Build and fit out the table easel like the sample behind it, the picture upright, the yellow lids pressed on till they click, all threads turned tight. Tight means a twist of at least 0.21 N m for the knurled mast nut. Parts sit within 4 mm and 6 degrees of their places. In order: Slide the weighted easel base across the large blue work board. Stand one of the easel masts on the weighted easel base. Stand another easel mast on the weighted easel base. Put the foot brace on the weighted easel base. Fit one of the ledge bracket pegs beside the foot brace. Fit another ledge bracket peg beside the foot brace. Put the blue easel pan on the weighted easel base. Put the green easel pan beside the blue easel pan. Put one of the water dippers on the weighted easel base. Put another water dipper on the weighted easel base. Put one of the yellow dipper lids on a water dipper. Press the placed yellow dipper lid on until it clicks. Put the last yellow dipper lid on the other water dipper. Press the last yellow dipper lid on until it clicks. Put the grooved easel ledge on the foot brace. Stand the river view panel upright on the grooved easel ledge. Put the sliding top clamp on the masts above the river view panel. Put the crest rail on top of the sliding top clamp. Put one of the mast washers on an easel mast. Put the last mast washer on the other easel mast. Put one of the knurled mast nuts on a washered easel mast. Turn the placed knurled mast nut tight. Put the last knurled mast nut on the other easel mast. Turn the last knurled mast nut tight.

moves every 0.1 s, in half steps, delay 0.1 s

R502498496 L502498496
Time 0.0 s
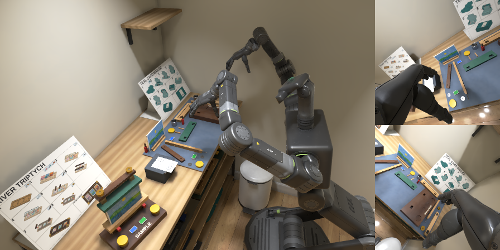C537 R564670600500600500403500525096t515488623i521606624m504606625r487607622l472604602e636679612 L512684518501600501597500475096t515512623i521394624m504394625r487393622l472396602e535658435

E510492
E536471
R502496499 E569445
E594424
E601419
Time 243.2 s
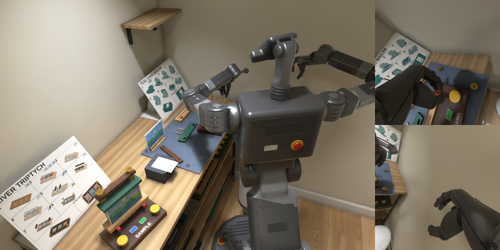C537 R640672585492597525472474592046t515516624i524577625m507578626r490540566l479539560e709650500 L547710611500600500543500410014t515468625i524439626m507439626r490460566l479461560e497674537

L498384499
L496398499
L497416497
L499434496e508460507
L499462497e503472503
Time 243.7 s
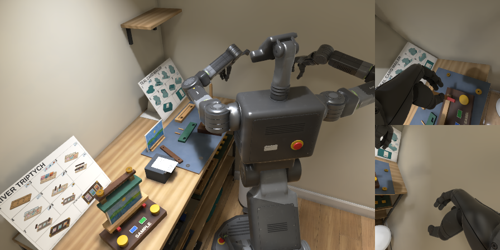C537 R640672585492597525472474592046t515516624i524577625m507578626r490540566l479539560e709650500 L547684611500600500543500409012t515467624i524439626m507440626r490460566l479461560e499661540

L498482499
hold
hold
hold
B499498499
B494489499
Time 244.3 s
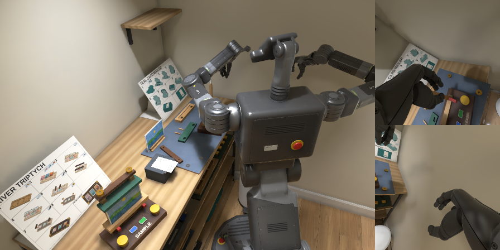C537 R640672585492597525472474592046t515516624i524577625m507578626r490540566l479539560e709650500 L547681611500600500543500410012t515467624i524439626m507440626r490460566l479461560e499658541

L499498496 B487477498
B483470497
B486474497
B492486499
hold
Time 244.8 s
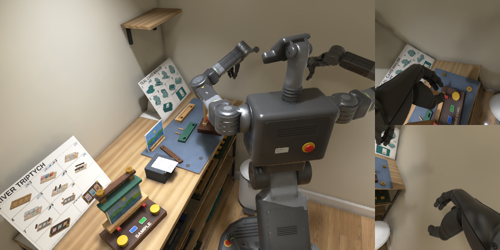C537 R653672578492596525473474593046t515516624i524577625m507578626r490540566l479539560e721650494 L561680606500600500542500409012t515467624i524439626m507440626r490460566l479461560e511658536

hold
hold
hold
hold
hold
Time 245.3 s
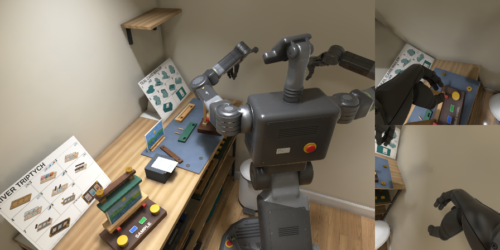C537 R650672580493597525472474593046t515516624i524577625m507578626r490540566l479539560e721649495 L557682607501600499542499409012t515467624i524439626m507440626r490460566l479461560e511658536

hold
hold
hold
hold
hold
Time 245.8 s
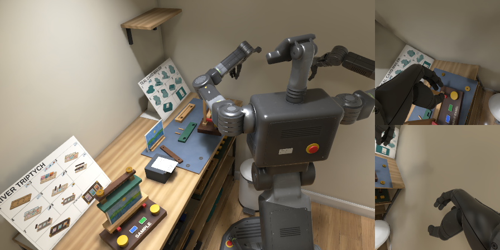C537 R653672579493597525473474593046t515516624i524577625m507578626r490540566l479539560e721650494 L560681606500600500542500409012t515467624i524439626m507440626r490460566l479461560e512658536

L499496496
L491492495500502500500
L474490496503506499500
L456486494503510497500e454496485
L442482492504514495500e440494479
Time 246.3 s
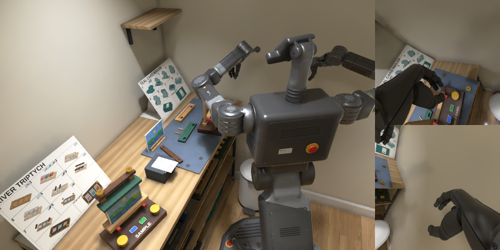C537 R653672579493597525473474593046t515516624i524577625m507578626r490540566l479539560e721650494 L558680606500600500540500409012t515467624i524439626m507440626r490460566l479461560e510658535

L431476486504516495500e428490470
L423472479506518496500e418492461
L417468471508520496500e414492454
L414464462509522497500e408494441
L412464453509524497500e405488430
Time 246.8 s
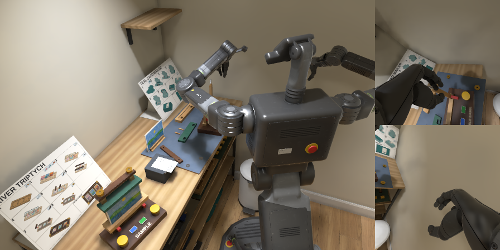C537 R652672579493597525473474593046t515516624i524577625m507578626r490540566l479539560e721650494 L541675603504600505527503404012t515467624i524439626m507440626r490460566l479461560e491656527

L411464444511524499500e406488420
L415464437512524502500e411490411
L424466429514522502500e419492405
L433470426513522504500e431492407
L442474425511520504500e440494405
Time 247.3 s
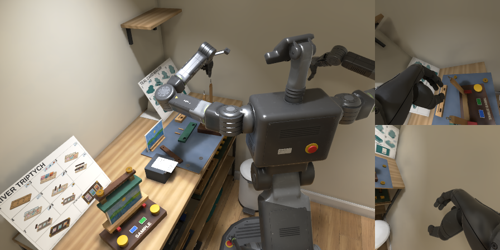C537 R652672579493597525473474593046t515516624i524577625m507578626r490540566l479539560e721649494 L520666589506599514507514401012t515467624i524439626m507440626r490460566l479461560e468653506

L454476428511518506500e450492408
L463478433509514505500
L470484442507512504500
L478488451507510504500
L484492463505508504500
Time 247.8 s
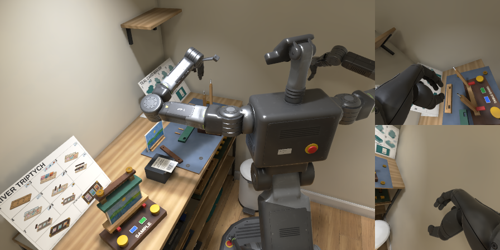C537 R652672578493597525473474593046t515516624i524577625m507578626r490540566l479539560e721650494 L509661573504597523492523403012t515467624i524439626m507440626r490460566l479461560e456652485

L493496477501506503500
L497498491
hold
L500498500500500500500
hold
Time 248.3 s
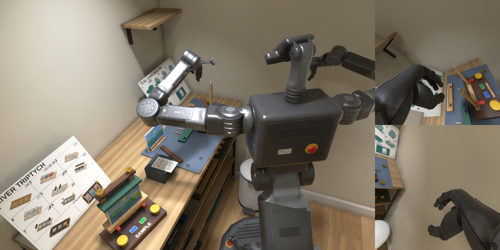C537 R652672578493597525473474593046t515516624i524577625m507578626r490540566l479539560e721650494 L507660567503597525487525404012t515467624i524439626m507440626r490460566l479461560e454652478

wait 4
L502500501
hold
hold
L501498498
hold
Rt500497500i500504500m500503500
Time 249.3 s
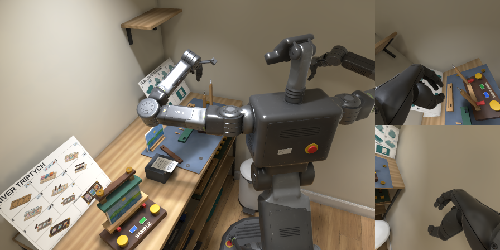C537 R652672578493597525473474593046t515516624i524577625m507578626r490540566l479539560e721650494 L507660567503597525487525404012t515467624i524439626m507440626r490460566l479461560e454652478

R501498498t500493500i500507500m500507500
hold
Ri500504500
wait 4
B500500503
B500500509
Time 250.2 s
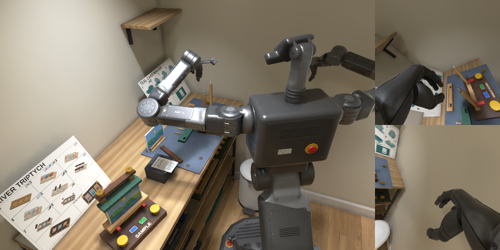C537 R652672578493597525473474593060t515509624i524584625m507584625r490540566l479539560e721650494 L507660567503597525487525404012t515467624i524439626m507440626r490460566l479461560e454652478

B500501516
B500501523
B499502529
B499502535
R499498497 B500503540
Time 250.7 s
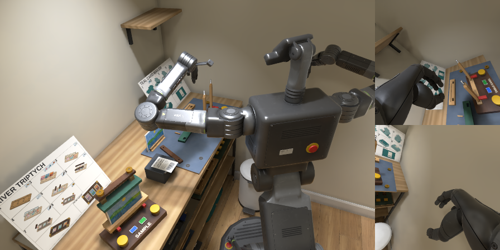C537 R644672582491597524467474591060t515509624i524584625m507584625r490540566l479539560e718650502 L499660562501597525494525403012t515467624i524439626m507440626r490460566l479461560e453652469

B500503546
B499503552
B499503556
B500504561
B500504566
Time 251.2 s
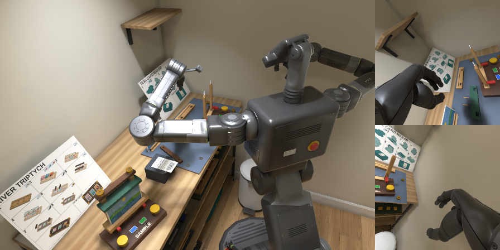C537 R619672589487597522451474583060t515509624i524584625m507584625r490540566l479539560e707650524 L481660544497597525511525404012t515467624i524439626m507440626r490460566l479461560e451652444

B499504569
B499505574
B499505576
B499505580
B499505581
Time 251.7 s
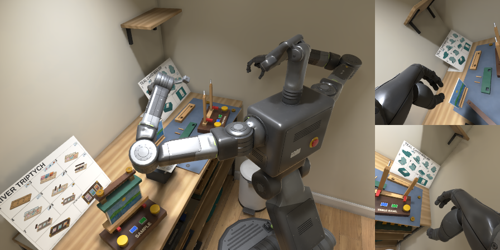C537 R582672592481597518431474567060t515509624i524584625m507584625r490540566l479539560e683650552 L460660511491597523536525410012t515467624i524439626m507440626r490460566l479461560e457652408

B499505583
B499505585
B499505586
B499505587
B499505587
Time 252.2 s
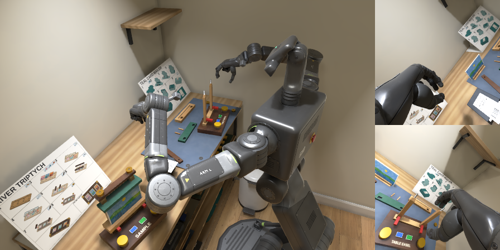C537 R538672582477597512414474543060t515509624i524584625m507584625r490540566l479539560e647650575 L447660468484597519562525425012t515467624i524439626m507440626r490460566l479461560e477652369

B499505586
B499505584
B499505584
B499505581
B499505579
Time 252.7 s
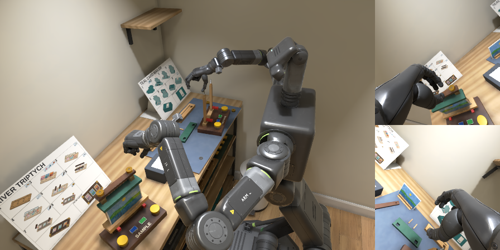C537 R499672559474597504404474513060t515509624i524584625m507584625r490540566l479539560e605650587 L449660422479597513582525449012t515467624i524439626m507440626r490460566l479461560e508652337

B499505576
B499505573
B499504569
B499504566
B500504560
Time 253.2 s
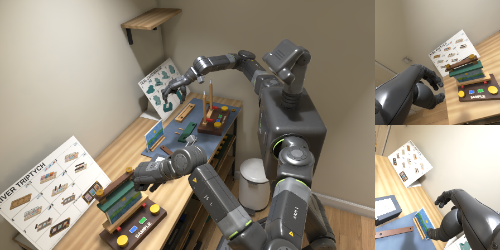C537 R472672529474597497404474486060t515509624i524584625m507584625r490540566l479539560e566650585 L462660383476597507593525474012t515467624i524439626m507440626r490460566l479461560e543652318

B500503556
B499503551
B499503546
B500503540
B500502534
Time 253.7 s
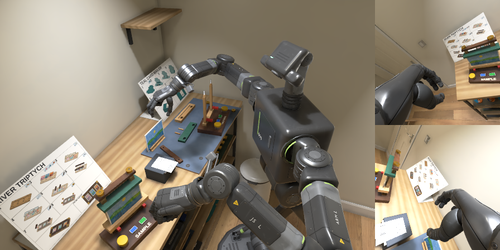C537 R459672503476597491409474467060t515509624i524584625m507584625r490540566l479539560e539650577 L478660359475597502596525493012t515467624i524439626m507440626r490460566l479461560e570652311

B500501528
B500501522
B500501516
B500501509
hold
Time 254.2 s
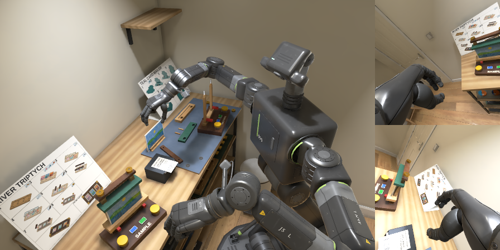C537 R454672490476597489413474458060t515509624i524584625m507584625r490540566l479539560e527650572 L487660348475597499597525502012t515467624i524439626m507440626r490460566l479461560e584652310

hold
hold
E497499
E482498
E455495
E422492
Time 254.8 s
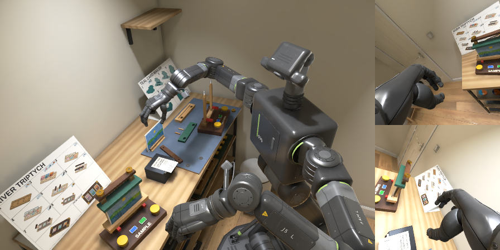C537 R454672489476597489413474458060t515509624i524584625m507584625r490540566l479539560e526650571 L488660348475597499597525503012t515467624i524439626m507440626r490460566l479461560e584652310

E391489
E367486
E351485
E344484
E348485
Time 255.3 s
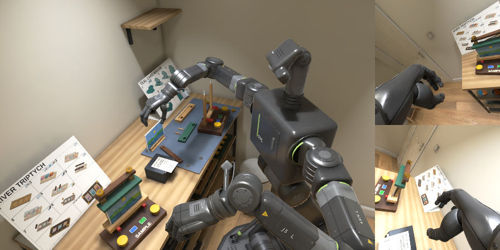C537 R454672489476597489413474458060t515509624i524584625m507584625r490540566l479539560e526650571 L488660348475597499597525503012t515467624i524439626m507440626r490460566l479461560e584652310

E363486
E387488
E417491
hold
hold
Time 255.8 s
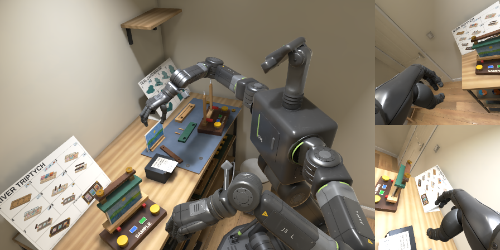C537 R454672489476597489413474458060t515509624i524584625m507584625r490540566l479539560e526650571 L488660348475597499597525503012t515467624i524439626m507440626r490460566l479461560e584652310

hold
hold
hold
hold
hold
R507510523501510496500
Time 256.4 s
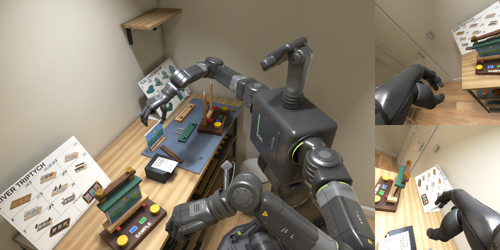C537 R454672489476597489413474458060t515509624i524584625m507584625r490540566l479539560e526650571 L488660348475597499597525503012t515467624i524439626m507440626r490460566l479461560e584652310

R512522551502522491500
R519534580503534487500
R523540599504542485500
R525546608505544484500
R525550611505542484500
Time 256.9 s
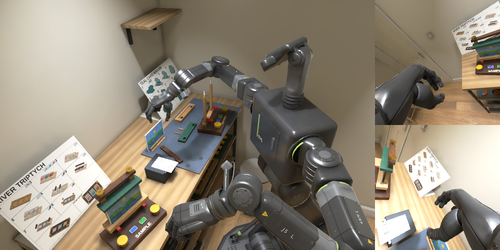C537 R458680507484599496403483481060t515509624i524584625m507584625r490540566l479539560e534651575 L488660348475597499597525503012t515467624i524439626m507440626r490460566l479461560e584652310

R523552611504538485500
R521554613504536488500
R523554614506532489500
R523552611505528491500
R523552611505524491500e564502511
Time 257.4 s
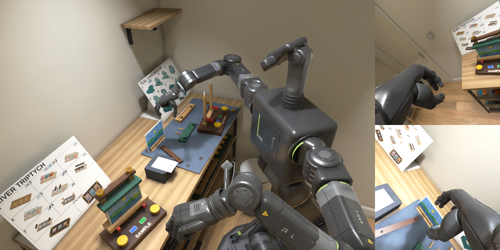C537 R464693535495600503401494511060t515509624i524584625m507584625r490540566l479539560e551652581 L488660348475597499597525503012t515467624i524439626m507440626r490460566l479461560e584652310

R521554613504522493500e559502507
R520556612505520494500e553500505
R520556612504518495500e546494501
R521558610505516497500e543498501
R521556610505514497500
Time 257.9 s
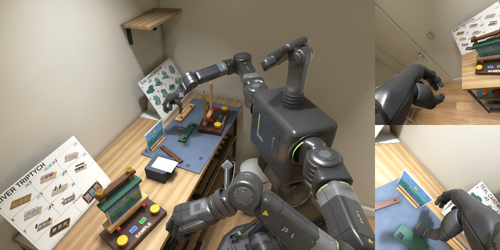C537 R470708564501600506404499529060t515509624i524584625m507584625r490540566l479539560e566651582 L488660348475597499597525503012t515467624i524439626m507440626r490460566l479461560e584652310

R520556612504512498500
R520558612504510498500
R520558609504510498500
R520558609504512498500
R519560606504512498500e492506501
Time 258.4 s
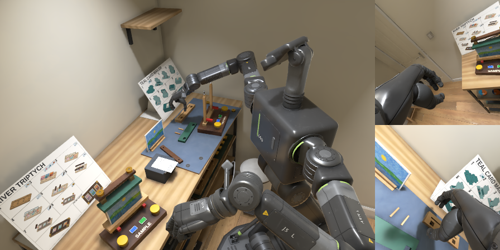C537 R476723592504600509408500538060t515509624i524584625m507584625r490540566l479539560e571650582 L488660348475597499597525503012t515467624i524439626m507440626r490460566l479461560e584652310

R519560603506510499500
R515556589506508499500
R513552575504508498500
R509548552503506500500
R504540529503504500500
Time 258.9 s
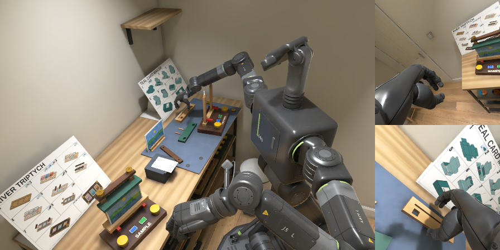C537 R481737616506599511411501546060t515509624i524584625m507584625r490540566l479539560e566651582 L488660348475597499597525503012t515467624i524439626m507440626r490460566l479461560e584652310

R501524511
R500508503
hold
hold
hold
hold
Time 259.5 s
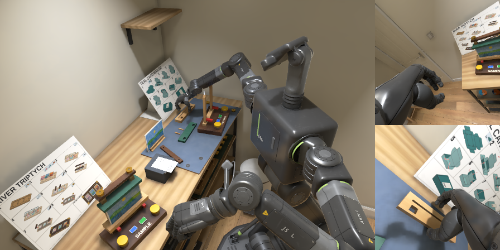C537 R481742619506599512412500547060t515509624i524584625m507584625r490540566l479539560e562652582 L488660348475597499597525503012t515467624i524439626m507440626r490460566l479461560e584652310

R497496495
hold
hold
R498498496
hold
hold
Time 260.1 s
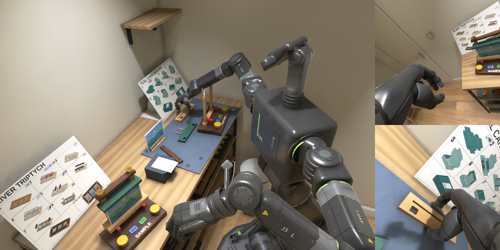C537 R481742618506599512412500547060t515509624i524584625m507584625r490540566l479539560e562652582 L488660348475597499597525503012t515467624i524439626m507440626r490460566l479461560e584652310

R500510497
R498524499
R498530499
R497526497
R498520496
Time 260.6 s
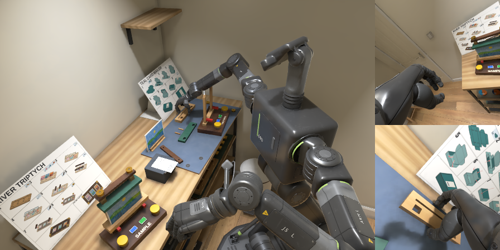C537 R480747618507599512412500547060t515509624i524584625m507584625r490540566l479539560e559652582 L488660348475597499597525503012t515467624i524439626m507440626r490460566l479461560e584652310

R500514497
R500506497
hold
hold
Rt500504500i500497500m500497500
Rt500509500i500491500m500491500
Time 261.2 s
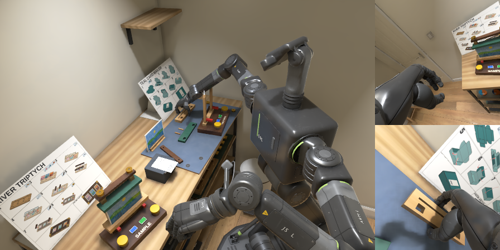C537 R480750618506599512412500547060t515509624i524584625m507584625r490540566l479539560e557653581 L488660348475597499597525503012t515467624i524439626m507440626r490460566l479461560e584652310

Rt500503500i500495500m500494500
Rt501507499i500497500m500497499r500500499l500500499
Rt501515498i499494499m499495498r500500497l500500497
Rt502524495i499489498m499489497
Rt502523495i499488498r500500497l501500497
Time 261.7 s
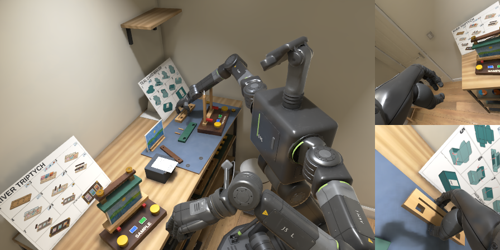C537 R480750618507599512412500547044t515519624i523578625m506578625r490540564l479539558e557653581 L488660348475597499597525503012t515467624i524439626m507440626r490460566l479461560e584652310

Rt502523495i499487498m500487497r500500497l501501497
hold
Rr500500497l500500498
Rm500489497l500500498
Rr500501497l500500498
R500482497
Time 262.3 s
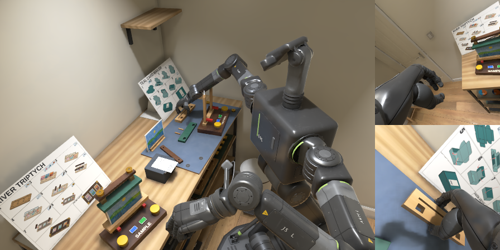C537 R480750618507599512412500547042t515519624i523576625m507576625r490540559l479540553e557653581 L488660348475597499597525503012t515467624i524439626m507440626r490460566l479461560e584652310

R498454496t501523494l500501498
R499420489500506497500r500501498e549492504
R499392479497512495500e556492501
R498374470495518491500e547490500
R497368466493522489500r499502499l500501500e528494500
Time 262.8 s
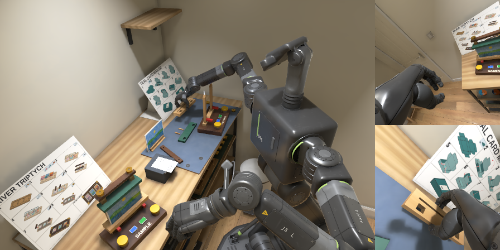C537 R480733615509599510414503552042t515519624i524576625m507577625r490542556l478541551e565652582 L488660348475597499597525503012t515467624i524439626m507440626r490460566l479461560e584652310

R499370463495530488500
R501372464495538488500
R507388469495548488500
R512408476495554491500
R518430484499558492500
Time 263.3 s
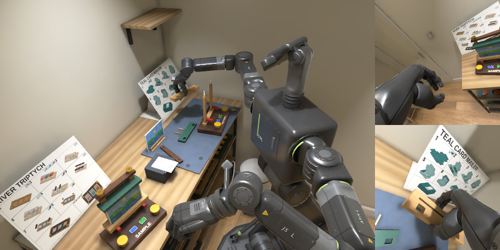C537 R482703607520598500435513575042t515519624i524576625m507577625r490543556l478542551e568650582 L488660348475597499597525503012t515467624i524439626m507440626r490460566l479461560e584652310

R519444490501560493500
R521456494501562493500
R521466496501562493500
R523472498502560494500
R523474498502560494500
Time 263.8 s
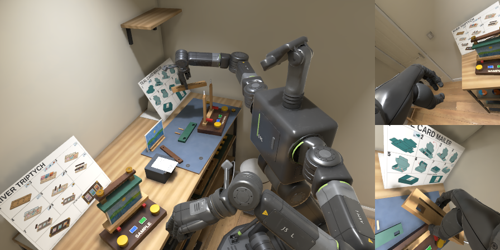C537 R488691606522597489482515597042t515519624i524576625m507577625r490543556l478542551e561650582 L488660348475597499597525503012t515467624i524439626m507440626r490460566l479461560e584652310

R520478498502552494500
R516484500501540496500
R511490499503530497500
R511492499501526498500e491492498
R511492499501526498500
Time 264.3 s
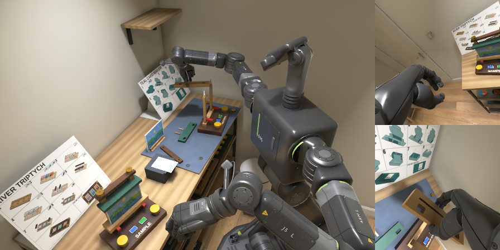C537 R492688605520596483519514597042t515519624i524576625m507577625r490543556l478542551e555650581 L488660348475597499597525503012t515467624i524439626m507440626r490460566l479461560e584652310

R513490500501528498500e493476496
R513492500503530497500e492452494
R516490500503532497500e495448493
R516486500503538497500e492444491
R520484501503548497500e489442488
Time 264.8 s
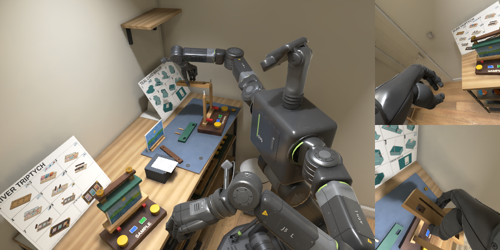C537 R495686606516596479543512589042t515519624i524576625m507577625r490543556l478542551e554643580 L488660348475597499597525503012t515467624i524439626m507440626r490460566l479461560e584652310

R526486500503554497500e487446487
R528484500504556495500e489450486
R528482500504558495500e487452484
R531482500504558495500e489458486
R533482498503558497500e491460485
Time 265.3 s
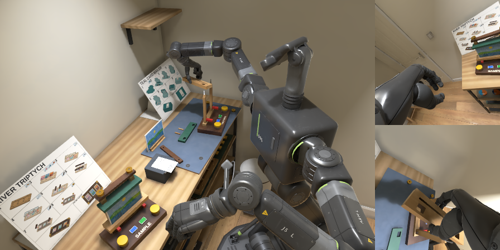C537 R501683607508597476580508560042t515519624i524576625m507577625r490543556l478542551e551630577 L488659348475597499597525503012t515467624i524439626m507440626r490460566l479461560e584652310

R534482497504560495500e495462483
R534480497505560497500e497462485
R538480495505560497500e503464487
R543480491505558497500e510462485
R551476485505558494500e516454480
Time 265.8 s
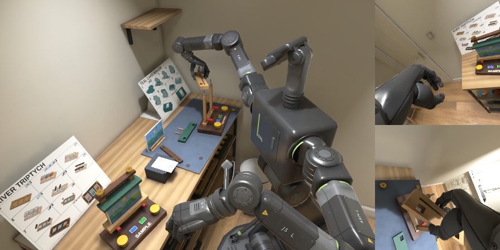C537 R510679606498598478599504512042t515519624i524576625m507577625r490543556l478542551e550620573 L488660348475597499597525503012t515467624i524439626m507440626r490460566l479461560e584652310

R556474479508554494500e519444474
R557478474508550494500e519436467
R550492474507540495500e512444466
R536514481505528497500e502466478
R519530490503514497500e498490493
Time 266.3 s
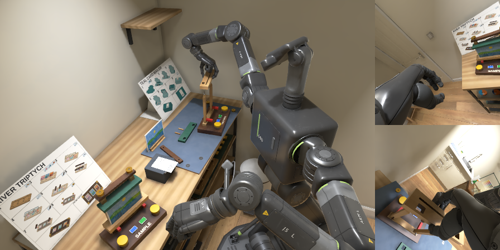C537 R523676602495599486596501470042t515519624i524576625m507577625r490543556l478542551e555606567 L488660348475597499597525503012t515467624i524439626m507440626r490460566l479461560e584652310

R507524495e497502500
hold
R498498499500500500500
R498494496
hold
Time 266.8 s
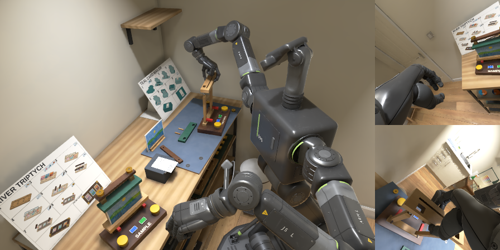C537 R524680601495599487594500466042t515519624i524576625m507577625r490543556l478542551e554605566 L488660348475597499597525503012t515467624i524439626m507440626r490460566l479461560e584652310

hold
hold
R499504502496500502500
R497512503493502502500
R499522502494502501500
R498530499
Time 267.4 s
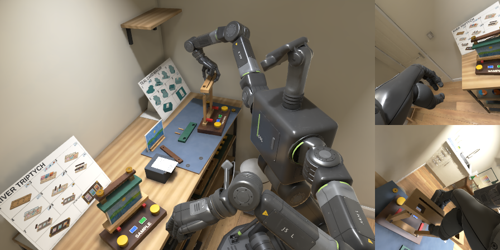C537 R524681601494599485594500466042t515519624i524576625m507577625r490543556l478542551e554607566 L488660348475597499597525503012t515467624i524439626m507440626r490460566l479461560e584652310

R500532497
R500532497
R500526497
R500522497
R500518497
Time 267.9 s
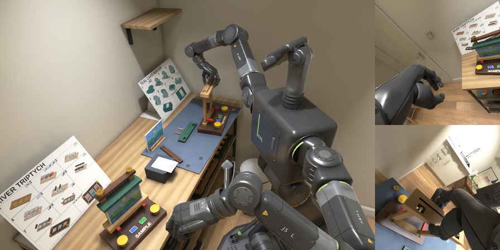C537 R524690601495599484594499466042t515519624i524576625m507577625r490543556l478542551e553610569 L488660348475597499597525503012t515467624i524439626m507440626r490460566l479461560e584652310

R498518499
R498520499
R498524499
R500516497
hold
